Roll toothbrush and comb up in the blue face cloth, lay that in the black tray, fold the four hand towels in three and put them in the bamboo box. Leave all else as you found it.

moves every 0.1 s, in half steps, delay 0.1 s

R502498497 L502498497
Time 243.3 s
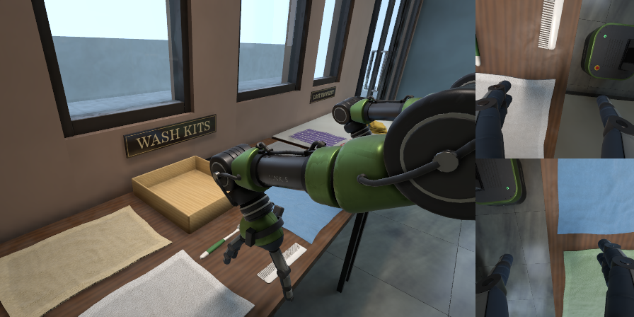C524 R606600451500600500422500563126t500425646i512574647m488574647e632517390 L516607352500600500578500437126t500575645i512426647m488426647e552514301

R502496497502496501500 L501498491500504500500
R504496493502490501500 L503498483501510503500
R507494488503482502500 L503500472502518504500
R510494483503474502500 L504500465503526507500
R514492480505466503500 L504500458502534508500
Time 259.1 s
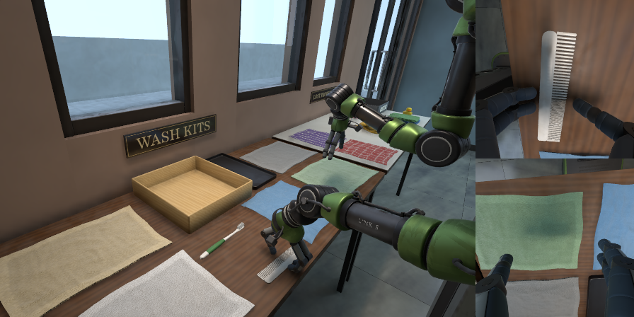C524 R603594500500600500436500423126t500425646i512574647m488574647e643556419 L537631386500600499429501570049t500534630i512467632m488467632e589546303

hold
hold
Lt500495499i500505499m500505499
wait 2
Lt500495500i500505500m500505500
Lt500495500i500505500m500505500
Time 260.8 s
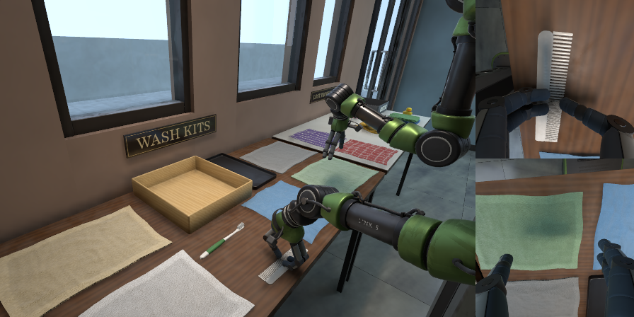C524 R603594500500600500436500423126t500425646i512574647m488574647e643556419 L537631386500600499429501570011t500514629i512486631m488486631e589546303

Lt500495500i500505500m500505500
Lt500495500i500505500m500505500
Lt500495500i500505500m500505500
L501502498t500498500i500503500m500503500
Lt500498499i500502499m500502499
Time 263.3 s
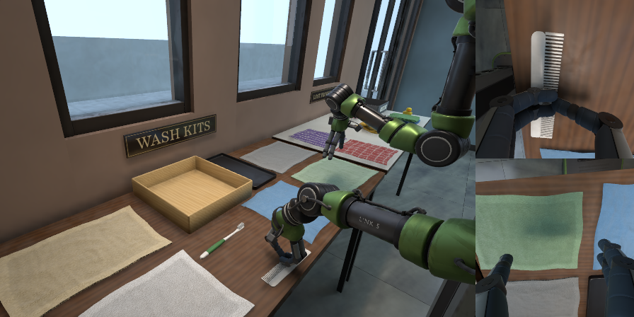C524 R603594500500600500436500423126t500425646i512574647m488574647e643556419 L537629386500600499429501570000t500505628i512495630m488495630e590546303

hold
hold
L503500499t500500501i500500501m500500501
L504500498t500507502i500493501m500493501
Lt500519503i500486502m500486502
L505498496t500522502i500474501m500474501
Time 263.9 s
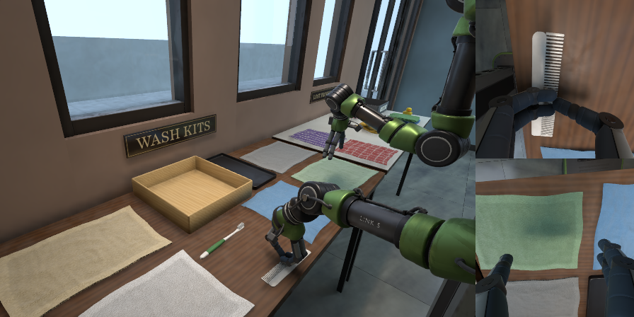C524 R603594500500600500436500423126t500425646i512574647m488574647e643556419 L537629385500600499429501570000t500508629i512492630m488492630e590546302

L505498496t500523501
L508498495
L508500495i500493500m500493500
L508500495502500501500
L505500496
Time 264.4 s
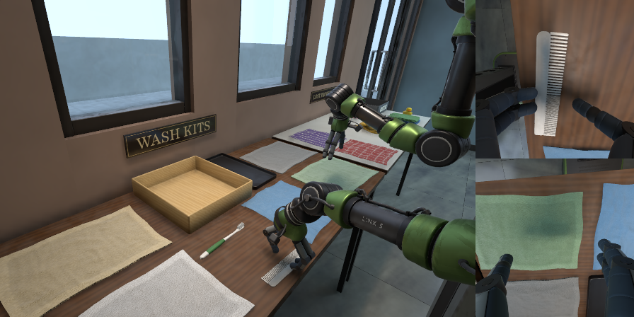C524 R603594500500600500436500423126t500425646i512574647m488574647e643556419 L538629385500600500429501570048t500533631i512468632m488468632e589545301

L505498496
L505498496
L506498494
L505500496
L505500496
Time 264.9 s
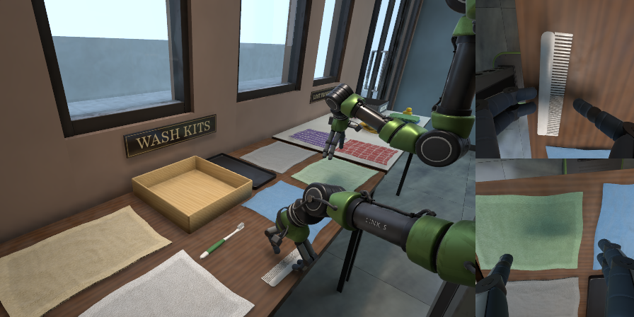C524 R603594500500600500436500423126t500425646i512574647m488574647e643556419 L539629384500600500429500570049t500534631i512468632m488468632e590544299

L505500496
hold
hold
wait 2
L503502499
L503506499
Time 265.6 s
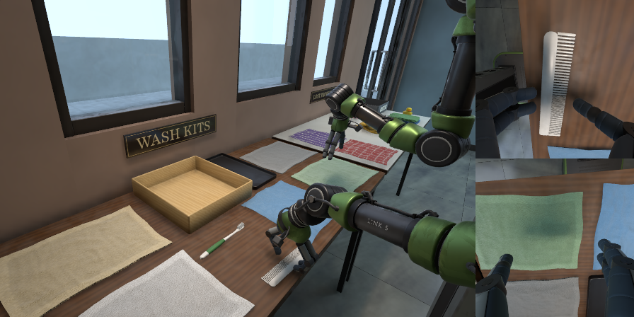C524 R603594500500600500436500423126t500425646i512574647m488574647e643556419 L540629383500600500429500570049t500534631i512468632m488468632e590544299

L502510501
L500510500
L500510500
L501510498
hold
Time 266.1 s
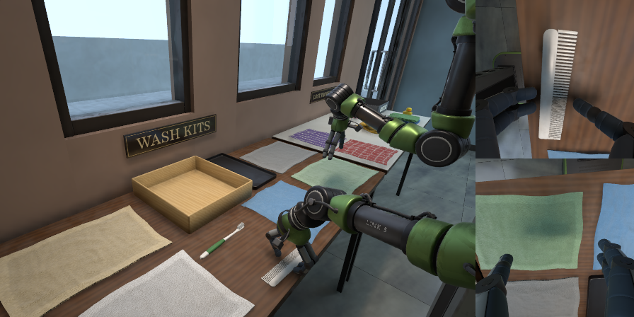C524 R603594500500600500436500423126t500425646i512574647m488574647e643556419 L540631383500600500429500570049t500534631i512468632m488468632e589544299

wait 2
L500500500
hold
L500502500
hold
L500502500
L501502498
L501504498
hold
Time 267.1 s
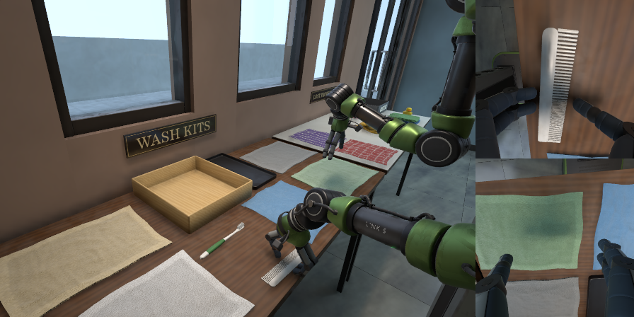C524 R603594500500600500436500423126t500425646i512574647m488574647e643556419 L540632383500600500429500570049t500534631i512468632m488468632e589544299

hold
L501502498
hold
hold
Lt500501500
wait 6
L501502498502500501500
L501502498502500504500
hold
hold
L501502498500500500500
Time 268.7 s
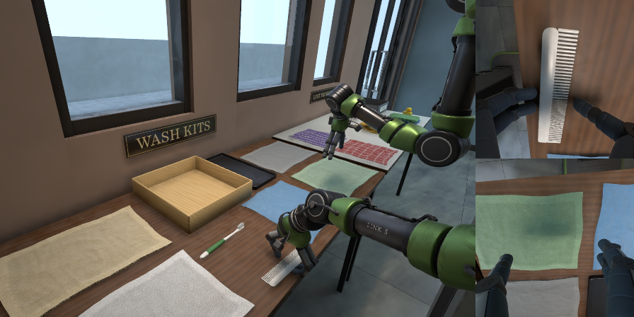C524 R603594500499600500436500423126t500425646i512574647m488574647e643556419 L540632383498600501429498570049t500534630i512468631m488468631e589544298

hold
hold
Li500499500
hold
Lm500499500
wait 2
Lt500494499i500505499m500505499
hold
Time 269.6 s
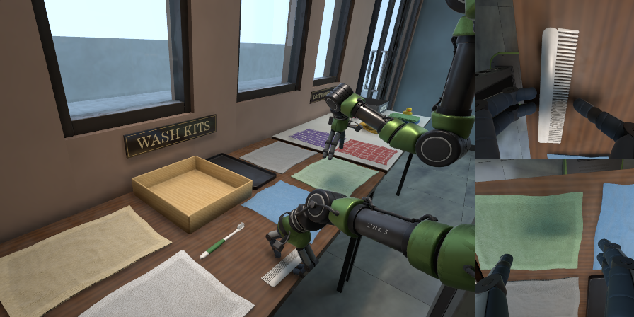C524 R603594500500600500436500423126t500425646i512574647m488574647e643556419 L540632383498600501429498570049t500534630i512467631m488468631e589544299

Lm500505500
L500502500t500495500i500505500m500505500
Lt500495500i500505500m500505500
Lt500495500m500505500
Lt500495500i500505500m500505500
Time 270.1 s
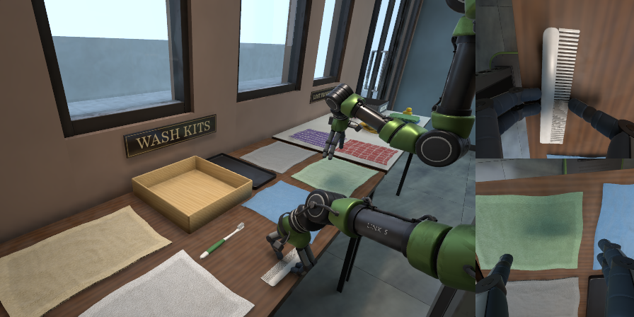C524 R603594500500600500436500423126t500425646i512574647m488574647e643556419 L540632383498600501429498570034t500526629i512475630m488475630e589544299

Lt500499500i500501500m500501500
Lt500498499i500502499m500502499
Lt500497498
Lt500496498i500503499m500503499
hold
hold
Lt500498500
hold
hold
L501500498
hold
L501502498
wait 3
L500492500
L501486498
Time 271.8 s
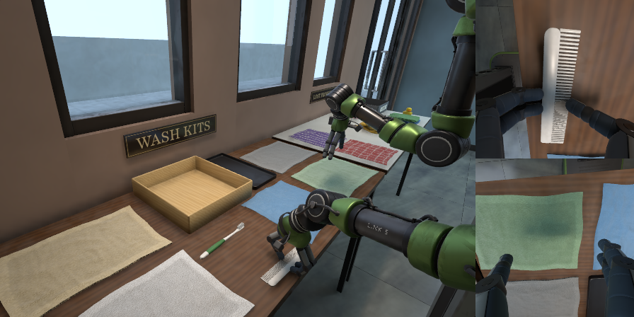C524 R603594500500600500436500423126t500425646i512574647m488574647e643556419 L540632383498600501429498570029t500523628i512477630m488477630e589544298

L502480501
L503478499t500497499
L500476500
L500476500
L500476500
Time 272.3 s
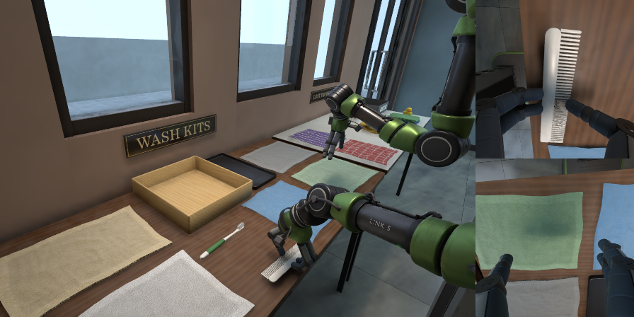C524 R603594500500600500436500423126t500425646i512574647m488574647e643556419 L540627383498600501429498570029t500523629i512477630m488477630e589543297

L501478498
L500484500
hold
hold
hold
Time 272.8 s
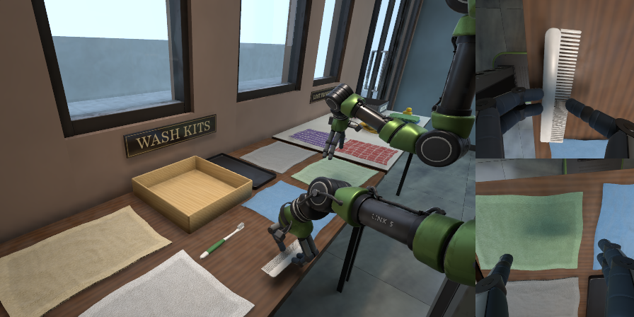C524 R603594500500600500436500423126t500425646i512574647m488574647e643556419 L540625383498600501429498570029t500523629i512477630m488477630e590543296

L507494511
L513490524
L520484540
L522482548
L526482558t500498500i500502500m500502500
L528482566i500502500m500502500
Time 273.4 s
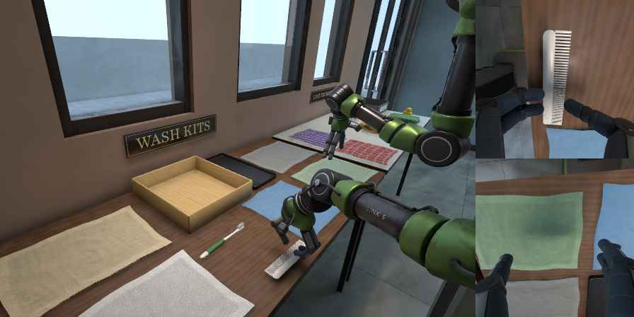C524 R603594500500600500436500423126t500425646i512574647m488574647e643556419 L543622390498600501429498571025t500521628i512478630m488479630e580545298

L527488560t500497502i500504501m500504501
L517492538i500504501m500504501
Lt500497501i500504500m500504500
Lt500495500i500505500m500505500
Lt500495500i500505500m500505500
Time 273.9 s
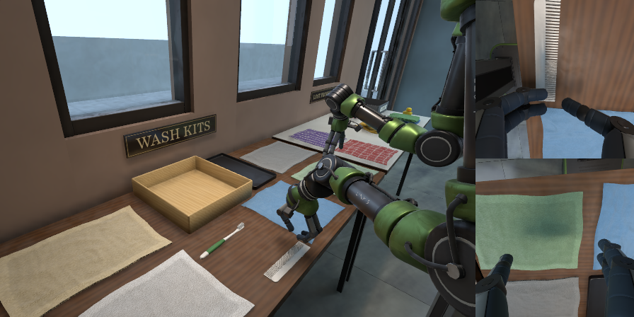C524 R603594500500600500436500423126t500425646i512574647m488574647e643556419 L547620400498600501429498570018t500518629i512483631m488483631e574548303

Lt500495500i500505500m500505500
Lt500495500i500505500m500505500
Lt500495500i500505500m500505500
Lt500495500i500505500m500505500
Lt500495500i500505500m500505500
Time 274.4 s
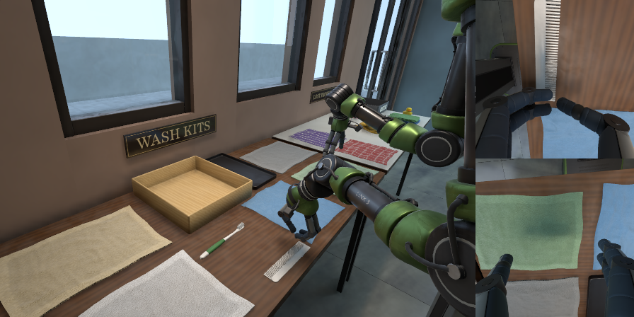C524 R603594500500600500436500423126t500425646i512574647m488574647e643556419 L547620400498600501429498570004t500510629i512489631m488490631e574548303

Lt500499503i500501503m500501503
Lt500515513i500486512m500486512
Lt500542520i500459519m500459519
Lt500560514i500441514m500441514
Lt500554504i500447504m500447504
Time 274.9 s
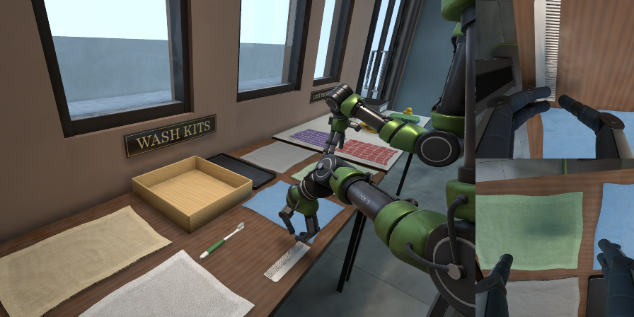C524 R603594500500600500436500423126t500425646i512574647m488574647e643556419 L547620399498600501429498570024t500521642i512479643m488480643e574548303

Li500467497m500467497
Lt500514496
Lm500495498
hold
L499500497t500492500i500508500m500507500
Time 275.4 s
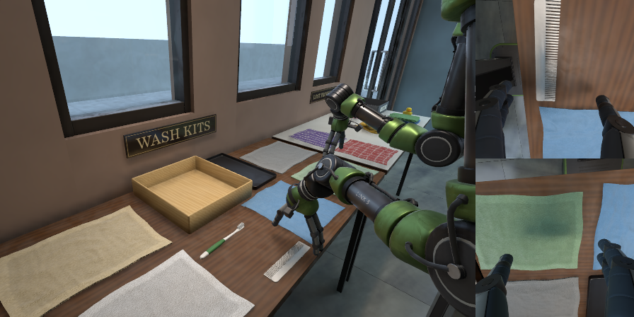C524 R603594500500600500436500423126t500425646i512574647m488574647e643556419 L547620399498600501429498570126t500575646i512427647m488427647e574548303

L498498492t500488500i500511500m500512500
L494498487t500488500i500511500m500511500
L491498483500498500500t500490499i500510499m500510499
L489498479t500489499i500510499m500510499
L487498478t500489500i500510500m500511500
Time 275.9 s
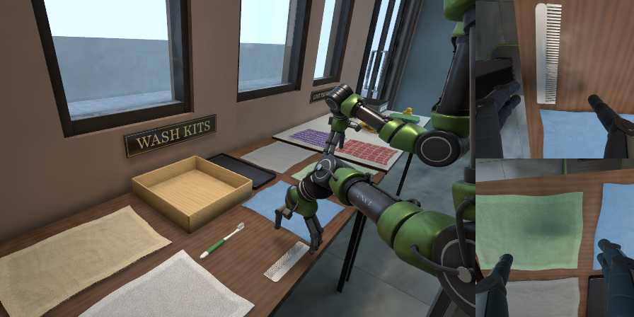C524 R603594500500600500436500423126t500425646i512574647m488574647e643556419 L546620397499600501429498570102t500560646i512441647m488441647e575548302

L486498477500498500500t500488500i500511500m500512500
L486498477t500487500i500512500m500512500
L485498475498498499500t500488500i500511500m500512500
L485498475t500488500i500511500m500512500
L485498475500498500500t500495500i500510500m500505500
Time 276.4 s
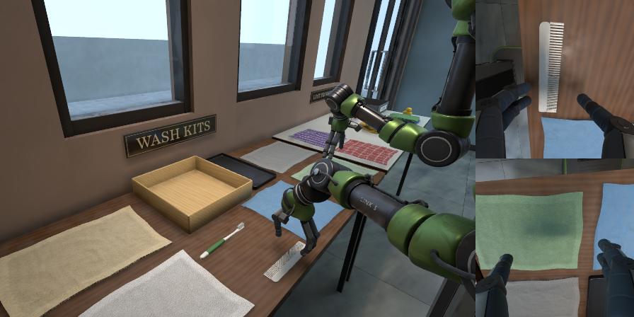C524 R603594500500600500436500423126t500425646i512574647m488574647e643556419 L542619392499600501428499569067t500542645i512457647m488458647e580546299

L485498475500498500500t500495500i500505500m500505500
L485498475t500499500i500501500m500501500
L485498475498498499500t500496500i500501500m500504500
L485498475t500498500i500503500
L485500475500498500500t500497500
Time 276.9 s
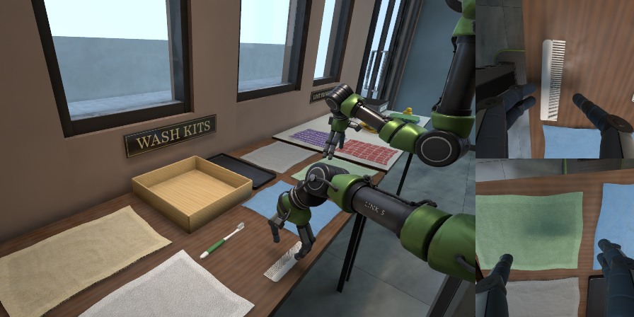C524 R603594500500600500436500423126t500425646i512574647m488574647e643556419 L539619387500600500427500568055t500536646i512464647m488464647e587544298

L487500476500498500500t500499500i500502500
L487502476t500501500
L486504477500498500500t500501500
L484506479500498500500
L486508480
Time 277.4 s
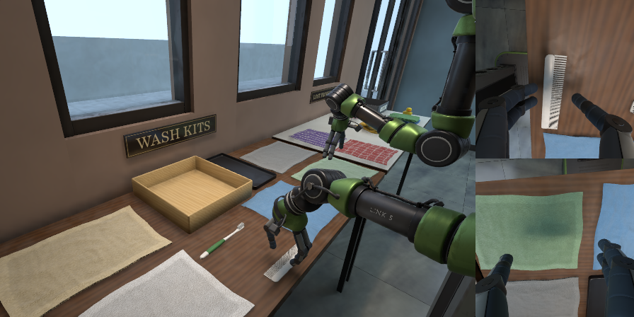C524 R603594500500600500436500423126t500425646i512574647m488574647e643556419 L536620382500600500426500567052t500535646i512466647m488466647e594543299

L486512480
L488514481
L490514482
L492514486
L494512487
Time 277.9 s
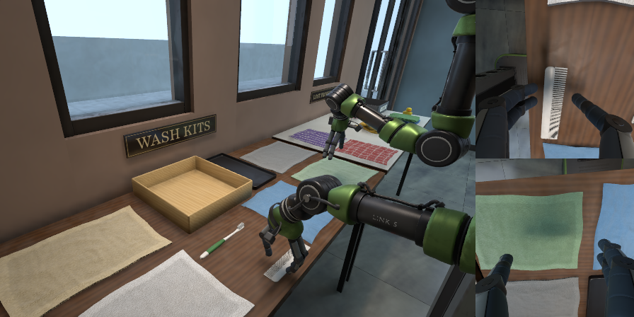C524 R603594500500600500436500423126t500425646i512574647m488574647e643556419 L533622378500600500426500567052t500535646i512466647m488466647e600543303

L494508490
L497504493
hold
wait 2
L500502500
L500506500
